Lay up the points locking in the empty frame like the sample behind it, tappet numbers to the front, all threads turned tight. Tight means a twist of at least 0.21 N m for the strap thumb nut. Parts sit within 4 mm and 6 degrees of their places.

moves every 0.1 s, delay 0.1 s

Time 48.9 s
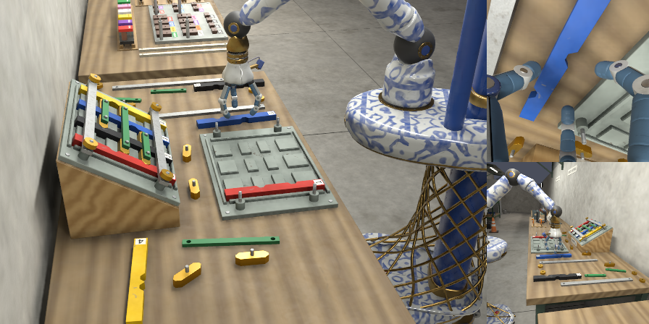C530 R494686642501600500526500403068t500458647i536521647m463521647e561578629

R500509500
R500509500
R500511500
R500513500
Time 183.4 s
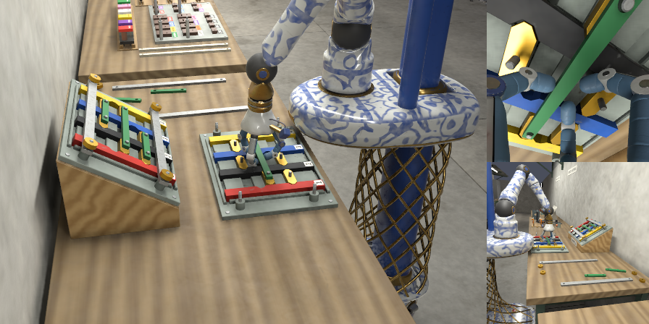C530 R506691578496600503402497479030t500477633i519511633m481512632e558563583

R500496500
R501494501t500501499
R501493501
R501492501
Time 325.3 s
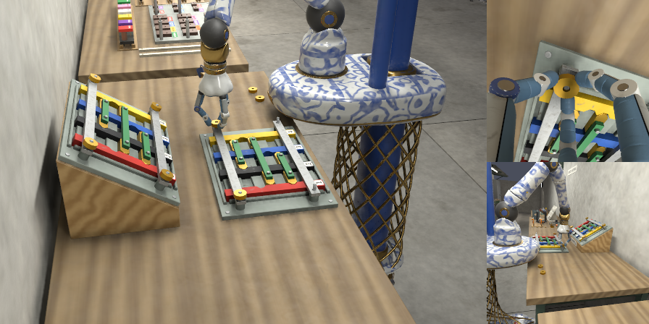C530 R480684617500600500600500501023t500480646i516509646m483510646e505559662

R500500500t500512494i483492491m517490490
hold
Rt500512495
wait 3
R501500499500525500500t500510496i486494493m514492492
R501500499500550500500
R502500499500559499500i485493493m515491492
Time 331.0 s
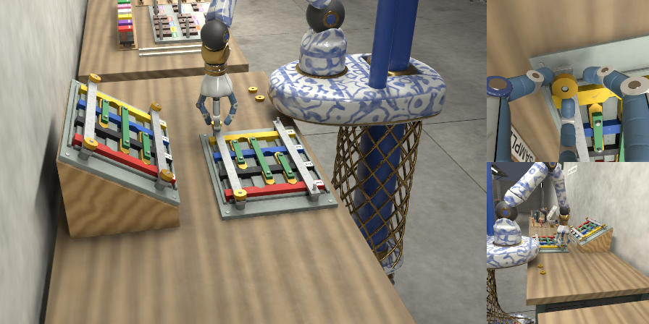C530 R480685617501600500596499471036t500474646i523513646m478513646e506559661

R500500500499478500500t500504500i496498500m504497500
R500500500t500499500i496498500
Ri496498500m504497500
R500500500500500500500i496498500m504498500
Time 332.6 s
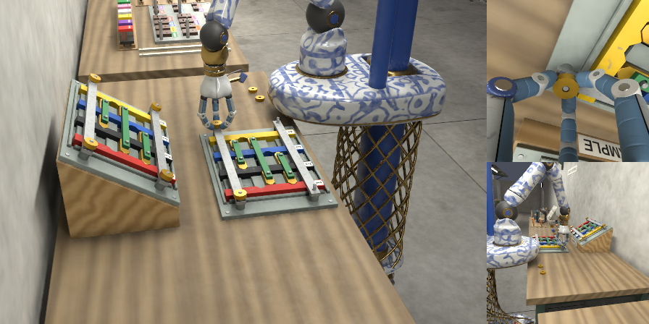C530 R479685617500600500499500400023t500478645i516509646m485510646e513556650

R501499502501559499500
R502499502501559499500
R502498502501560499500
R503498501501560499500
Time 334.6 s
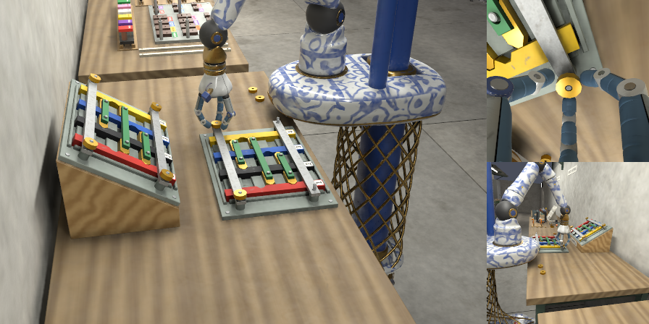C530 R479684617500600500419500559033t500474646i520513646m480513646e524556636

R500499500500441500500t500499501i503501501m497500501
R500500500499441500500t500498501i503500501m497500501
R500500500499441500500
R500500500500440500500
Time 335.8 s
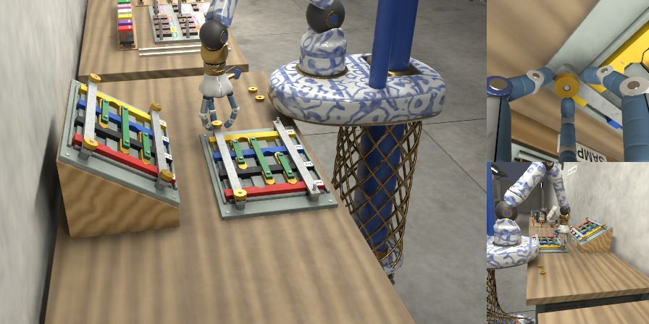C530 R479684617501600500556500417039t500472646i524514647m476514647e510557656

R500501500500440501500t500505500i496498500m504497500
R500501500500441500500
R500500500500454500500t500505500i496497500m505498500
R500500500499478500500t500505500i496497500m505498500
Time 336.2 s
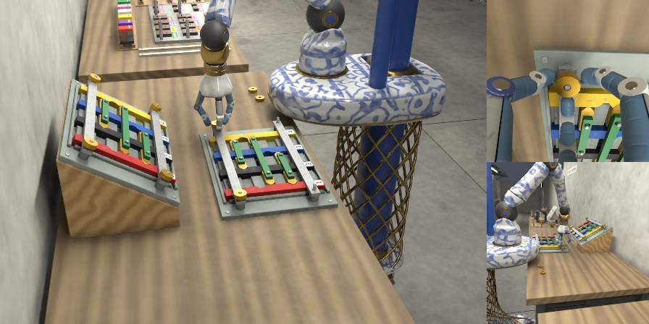C530 R480685617500600501600500490032t500477646i521512647m479512647e505559661

Rt500504500i496497500m505498500
R500500500500500500500t500499500i499500500m505497500
Rm502498500
Rt500507497i491495496m507495496
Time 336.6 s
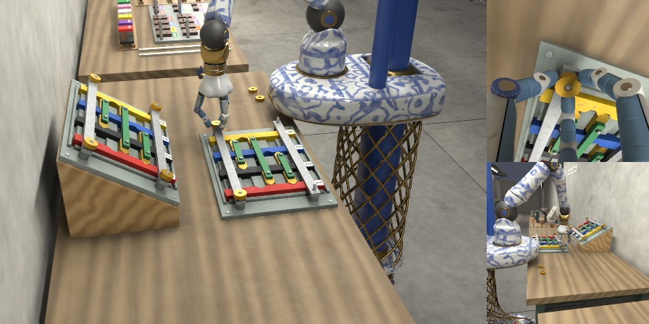C530 R480685617500600500600500501027t500478647i519511647m483510647e505559662

R500500500500514500500t500512496i486492494m512493494
R500500500500537500500t500510497i488493495m510494495
R500500500500554500500t500510496i486493493m512493493
R500500500500559499500t500512495i484492492m514491492
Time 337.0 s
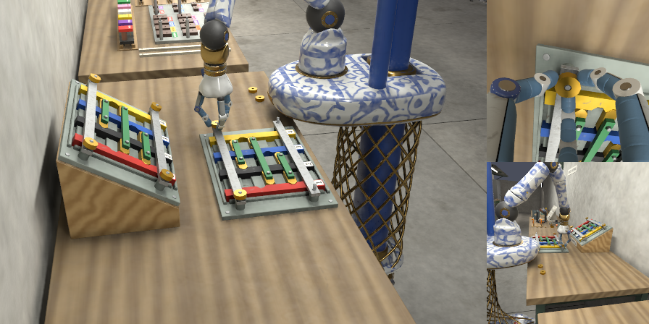C530 R479685617500600500594500466024t500479647i518510647m484510647e508558658

R500500500500560499500t500513494i482491491m515490491
R501500501500560500500t500515493i481490489m517489489
R501500501501560500500t500516492i479489488m519488488
R501499500501559499500
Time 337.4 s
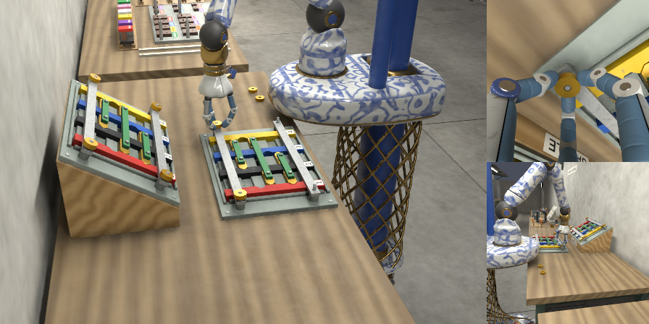C530 R479685617500600500532500405023t500480646i517510646m484510646e512556652

R501499500500559499500i480490489e512497483
R501499500500560500500
R501499500501560500500
R501499500500559499500
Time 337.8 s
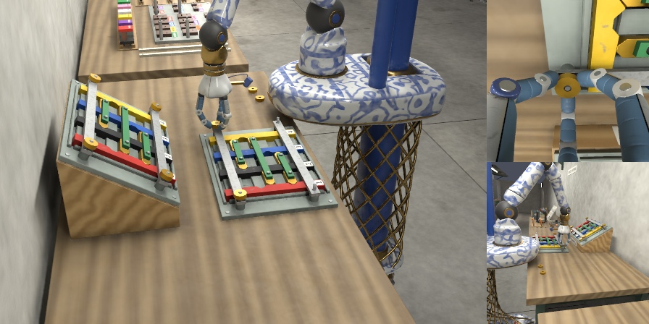C530 R479685617500600500445500416023t500480646i517510646m484510646e517555645

R501499500500559499500
R502499500501559499500
R502499500501560500500
R501499500501560500500
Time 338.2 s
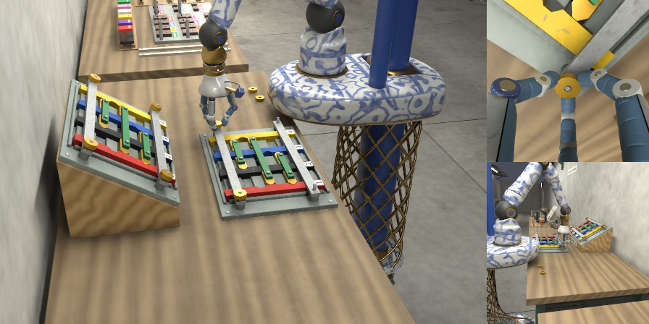C530 R479685617500600500401500490023t500481646i517511646m484510646e521555639

R501499500500559499500
R501499500500559499500
R501499500501560499500
R501499499501560499500
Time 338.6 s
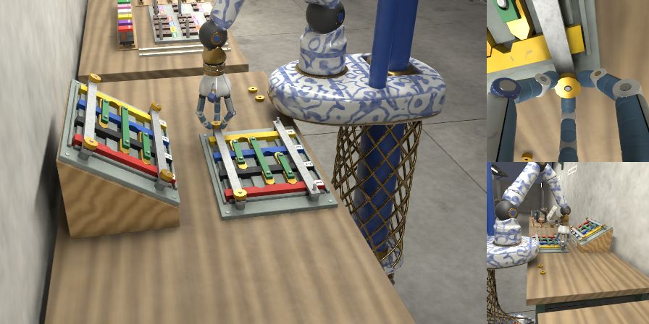C530 R479685618500600500430500572023t500480646i517510646m484510646e525557633

R501499500501559500500t500508497i489495495m510493495
R501499500501559500500t500499500i499500500m500499500
R501499500500533500500i501500500m499500500
R500499500500485500500t500499500i501501500m499501500
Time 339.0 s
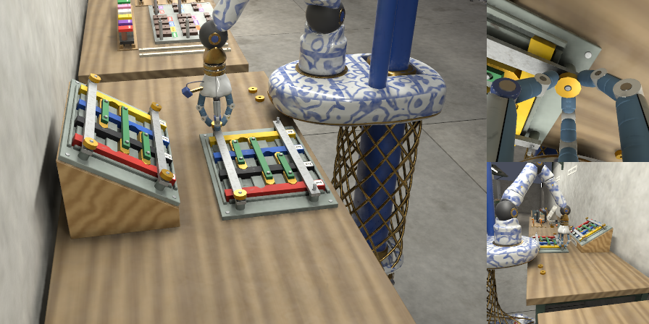C530 R479684618500600500507500600026t500479646i519511647m483511647e529558628

R500499500500452500500t500498499i501501499m498501499
R500499500499441500500t500498499i501501499
R500499500499440500500t500494500i504502500m493504500
R500499500499440501500t500495501i504502500m493503500
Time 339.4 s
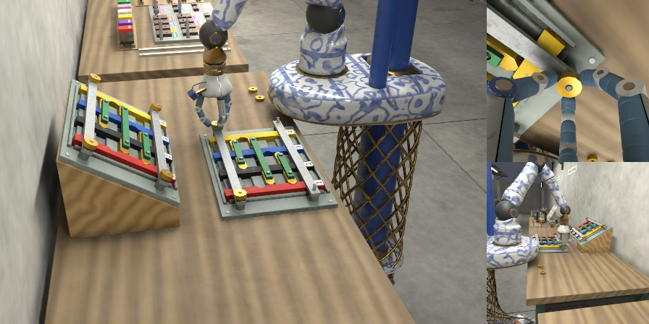C530 R479684617501600500443500582030t500477646i520512646m481512646e525556634

R500500500499440501500m495502500
R500500500499441500500m499500500
R500500500500441500500
R500499500500441501500
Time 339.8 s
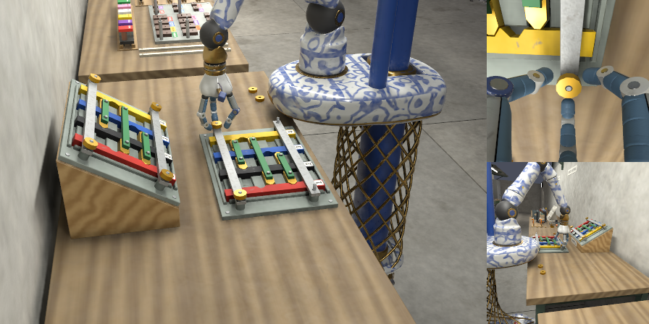C530 R479684617500600500402500518040t500473646i524514646m475514646e522555639

R500499500499441500500
R500500501499441500500
R500500501500440500500
R500500500500440500500
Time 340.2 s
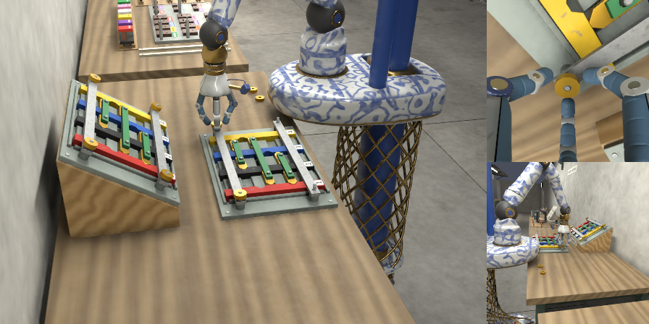C530 R479684617500600500432500427039t500472646i524514646m476514646e516555646

R500500499499441500500
R500500500499441500500
R500500501500441501500
R500500500500441501500
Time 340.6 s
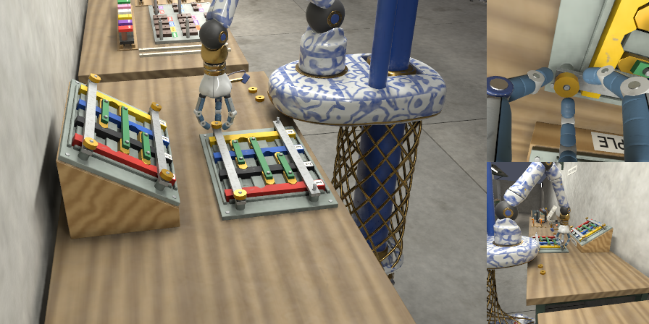C530 R479684617501600500504500400039t500472646i524514646m476514646e513556651

R500500500500441500500t500505500i497498500m504498500
R500500500500441500500
R500501500500454500500t500505500i497498500m504497500
R500500500500477500500t500505500i496498500m504497500
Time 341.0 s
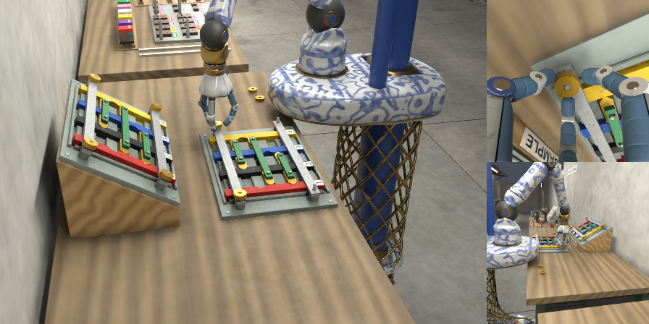C530 R479685617500600500580500440034t500476647i522513646m478513647e508557657

Rt500505500i496498500m504497500
Rt500499500i496498500m504498500
Rt500499499i496498500m501500500
R501501500500514500500t500503499i499499500m502499499
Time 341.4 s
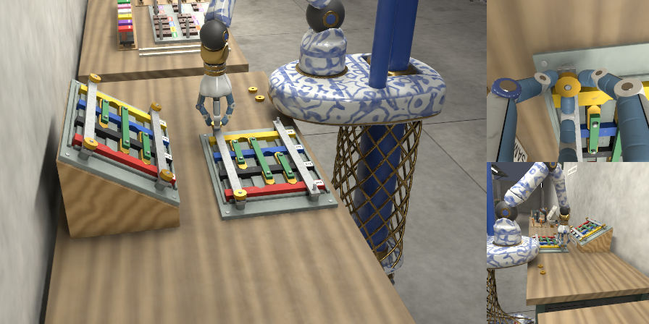C530 R479685617500600500591500458027t500478647i518511647m482510647e507558659

R501501500500538500500t500510497i492495496m509495496e509497488
R500500500500554500500t500515495i486492492m516491492
R501500500500559499500t500515493i484491491m517490491
R501500500500560499500t500516493i483490490m518489490
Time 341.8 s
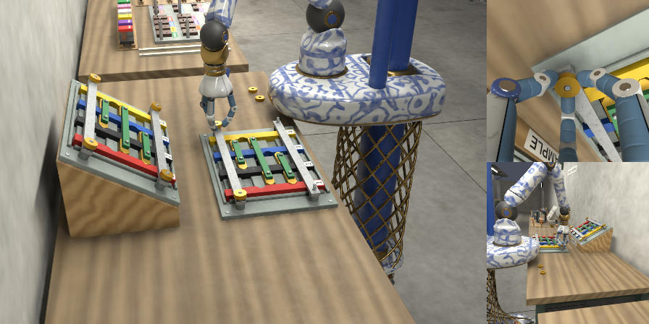C530 R479685617500600500561500421024t500480647i517510646m483510646e510557655

R501499500500560500500t500517492i481489489m520489488
R502499500500560500500
R502499500500560499500
R501499500500560499500
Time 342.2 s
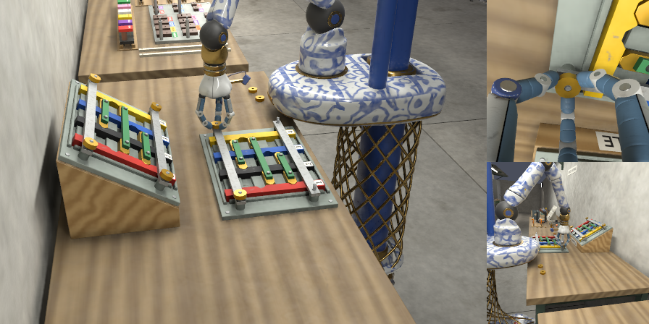C530 R479685617500600500466500406023t500481646i516510646m483510646e515555648

R501499499501560499500
R501499499501560499500
R501499499500560500500
R501499499500560500500e513500483
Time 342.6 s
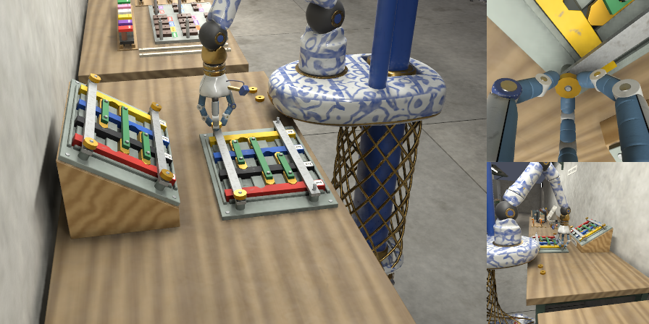C530 R479685617501600500405501468023t500481646i516510646m483510646e520555642

R501499499501560499500
R501499499501559499500
R501499500500559500500
R501499500500560500500
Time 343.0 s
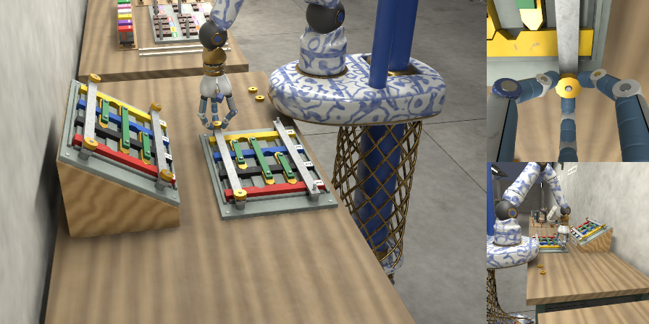C530 R479685618501600500416500554022t500481646i517511646m484510646e524556635

R500499500501560499500
R500499500501560499500t500508496i490494495m510494495
R500499500501560499500t500501500i499500500m500500501
R500499500501533500500t500499500i500501500m499500500
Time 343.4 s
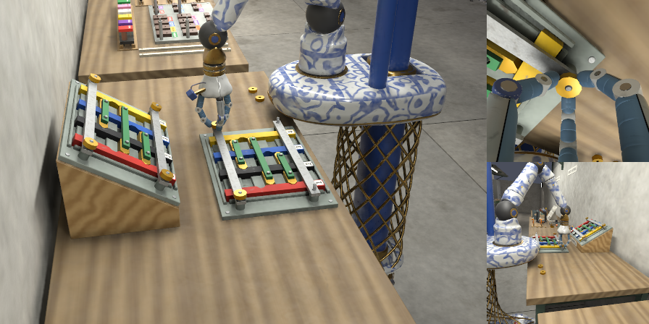C530 R479685618501600500490500600023t500480646i518510646m484510646e529558628

R500499500500485500500t500499500i501501500m498500500
R500499501499452501500t500498499m498500499
R500499501499441501500t500497499i502501499m498501499
R500499500499440501500t500494500i506503500m495504500
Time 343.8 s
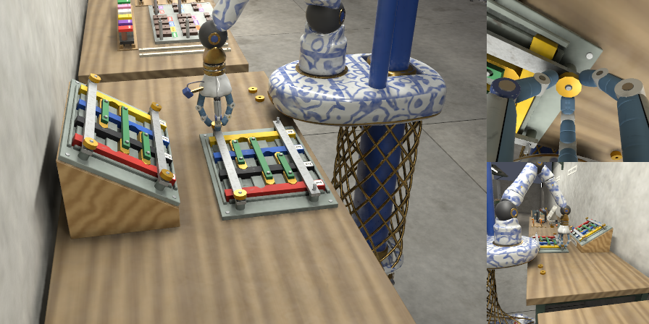C530 R479684618500600500464500593028t500478646i519512647m481511646e526557632

R500499499499440500500i506503500m495503500
R500500500500440500500i504501500
R500500500499441501500i501500500
R500499500499441501500t500499500
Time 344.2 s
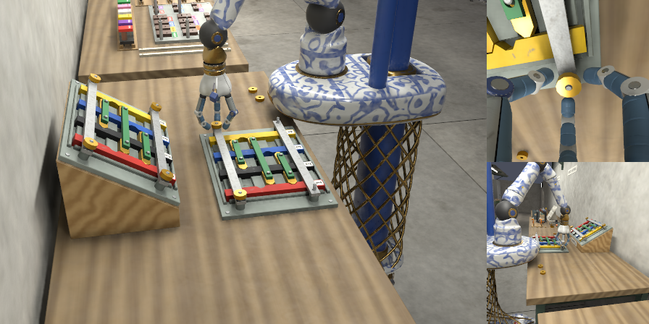C530 R479684617500600500404500529039t500473647i525515646m476514646e522555639

R500499500500441500500
R500500500500441500500
R500500500499440500500
R500500500499440500500
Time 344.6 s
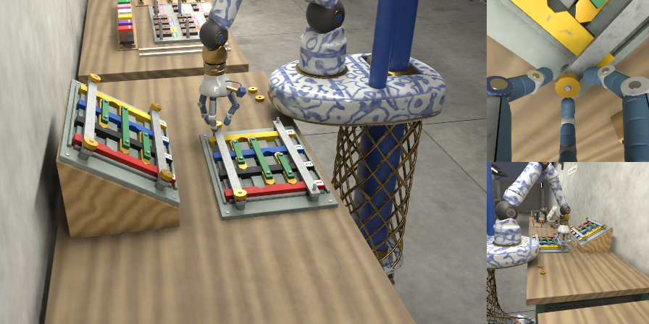C530 R479684617500600500417500444040t500472647i525514646m476514646e518555645

R500500500500441500500
R500500500500441500500
R500500500499441500500
R500500501499441500500
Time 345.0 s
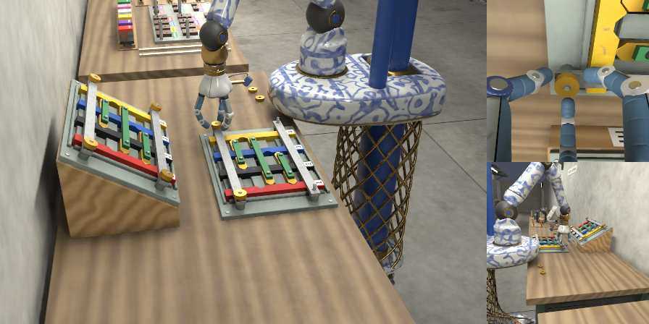C530 R479685617501600500492500400040t500472647i525514646m476514646e513556651

R501500500500441501500
R500500500500441501500t500505500i496498500m504498500
R500500500500441500500
R500501500500454500500t500505500i496498500m504498500
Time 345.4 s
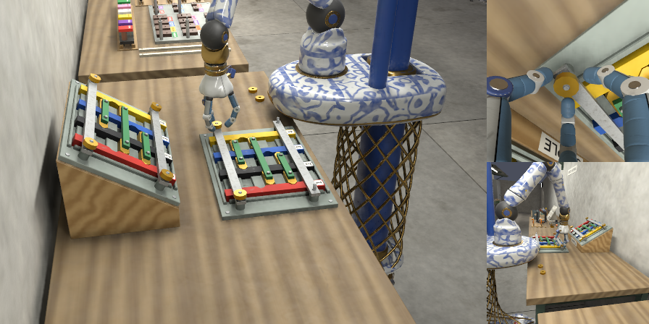C530 R480685617500600500565500424038t500473647i524514646m477514646e510557655

R500500500499477500500t500505500i496497500m504498500
Rt500505500i496497500m504498500
Rt500500499i496497500m504497500
Rt500499499i500499500m504497500
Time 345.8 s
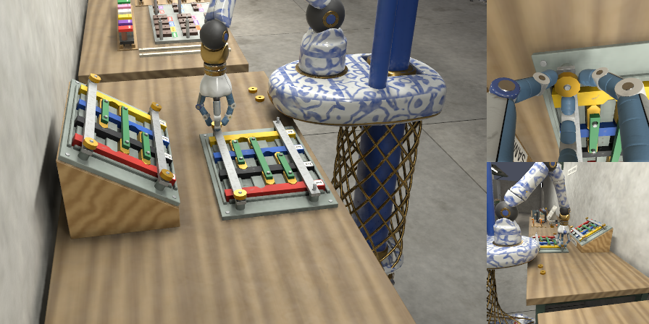C530 R479685617500600500591499458026t500479647i519511647m482511646e507558659

R500500500501514500500t500505498i496498498m503498498
R500501500501538500500t500512496i488494494m510494494
R500501500500554500500t500517493i482490490m516490490
R501500500500559500500t500514494i484491492m514490492
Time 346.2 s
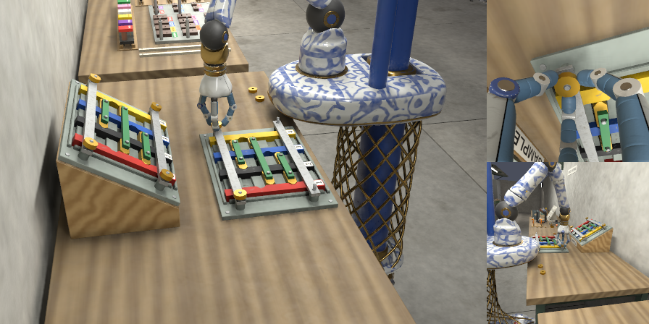C530 R479685617500600500577500436024t500480646i518510646m484511646e509557656

R501500500500560499500t500515494i483490491m515488491
R501500500500560499500t500517493i482489490m517487490
R501500500501559500500e513498483
R501500500501559500500t500517492m517487489
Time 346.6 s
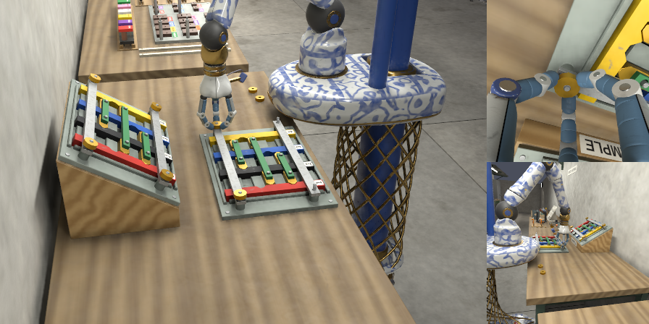C530 R479685617500600500487500401022t500481646i516510646m484511646e515556648

R501500500500560499500t500516492i483488490
R501500500500560499500
R501500500500559500500
R501500500501559500500
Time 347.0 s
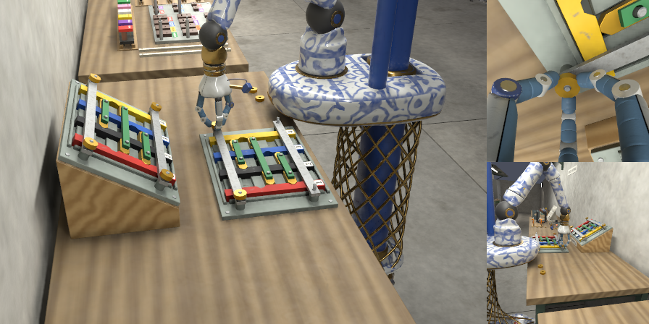C530 R479685617500600500414500448022t500481646i516510646m484511646e519556643

R501500500501560499500
R501500500500560499500
R502500500500559500500
R502500500501559499500e513503482
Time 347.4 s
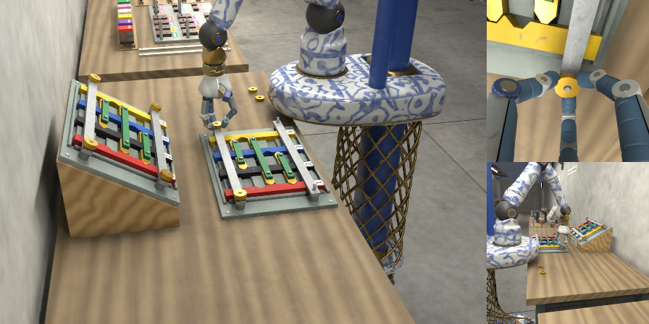C530 R479685617500600500403500524022t500481646i516510646m484511646e522556638

R501500500501559499500i483487490m517485489
R501500500501560499500
R501500500501560499500t500508496i491493495m509492495
R501500500501559499500t500501500i499500500m500501500
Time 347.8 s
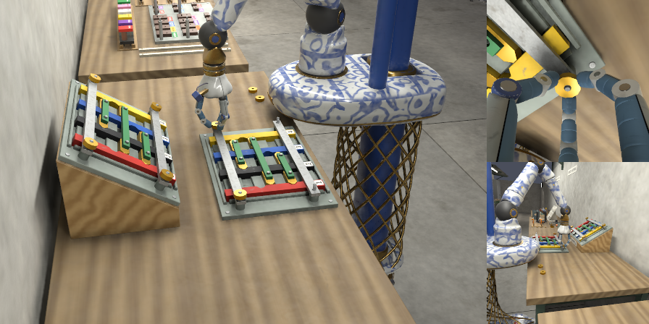C530 R479685618501600500469500595022t500481646i516510646m485511646e528558630

Rt500499500i501501500m499501500
R501500499500488500500t500499500i501501500m499500500
R501500500500456501500t500498500m498500500
R500499500499445501500t500497500i501500500m497501500
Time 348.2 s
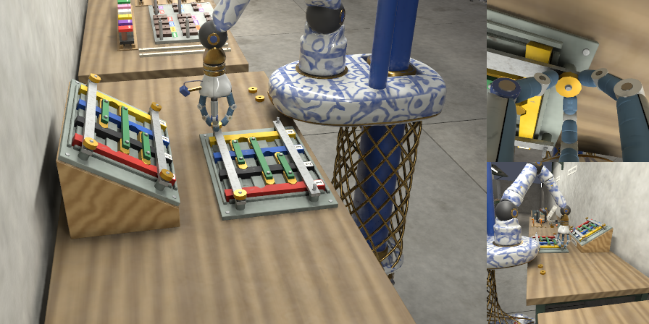C530 R479685617501600500497500600027t500479647i519512647m483513646e529558628

R500499500499444500500t500494500i505501500m494502500
R500499500499444500500i506502499
R500500500500444501500i504501500m496501500
R500499500499444501500
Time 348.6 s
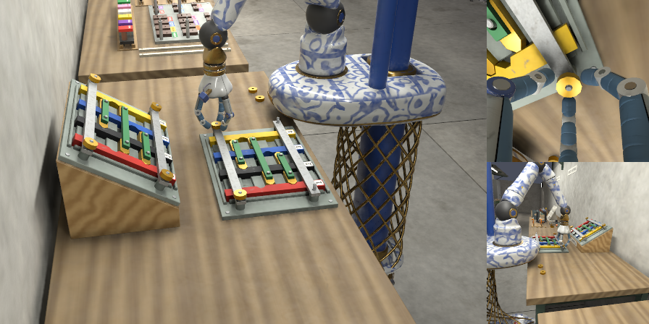C530 R479685617501600500418500557037t500473647i523514646m478514646e524556636

R500499500499445500500
R500500501500445500500
R500500500500445500500
R500500500499445500500
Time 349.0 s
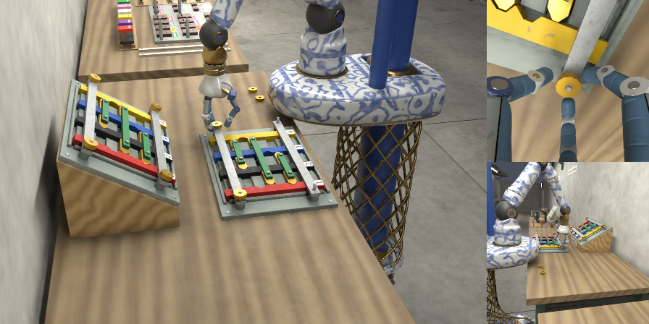C530 R479685617500600500403500477039t500473647i524514647m476514646e520555642

R500500500499444500500
R500500500500444500500
R500500500500445500500
R500500500499445500500
